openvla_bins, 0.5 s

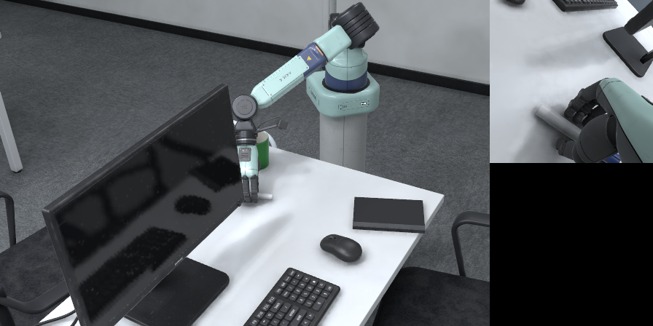R 27 86 1813, 13 84 52, -15 54 -83, 29, tips 15 25 124, 21 69 125, 4 68 125, -12 69 122, -27 71 109. Camera 1809, -6 -84 -54

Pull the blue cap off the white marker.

128 127 127 128 128 128 29 128 134 128 128 121 128 128 121 128 128 121 128 128 120 128
